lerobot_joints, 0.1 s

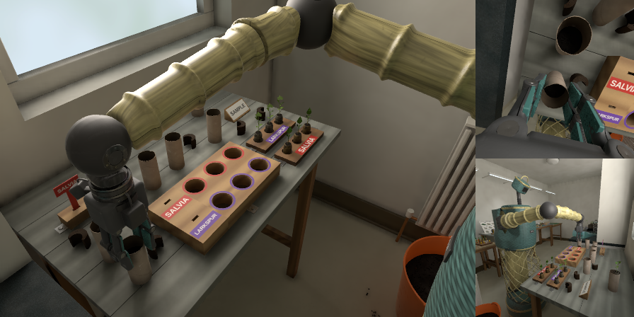R joints 101 2 80 91 101 80 -96, 647 264 944, 0 0 -100, 5 -100 0, 42. Torso joints 613. Camera 258 434 1451, 49 -61 -62, -78 -62 0
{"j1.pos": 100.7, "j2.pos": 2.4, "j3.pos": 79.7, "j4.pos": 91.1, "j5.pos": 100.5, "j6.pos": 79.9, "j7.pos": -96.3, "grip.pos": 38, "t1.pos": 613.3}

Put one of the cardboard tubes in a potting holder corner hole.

{"j1.pos": 101.4, "j2.pos": 2.7, "j3.pos": 81.2, "j4.pos": 91.1, "j5.pos": 101.1, "j6.pos": 81.5, "j7.pos": -96.4, "grip.pos": 36, "t1.pos": 612.4}
